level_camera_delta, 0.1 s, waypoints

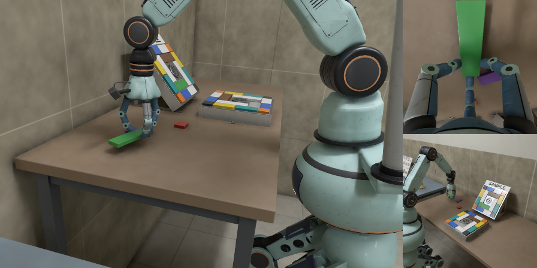R -141 288 762, 0 100 0, -42 0 91, 34, tips 0 -25 147, 24 15 146, -19 11 145. Base. Camera 328, 2 36 93, 100 -6 0

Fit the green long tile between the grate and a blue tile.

R509478508500500500485t500513495i484487492m511494495 B500500500
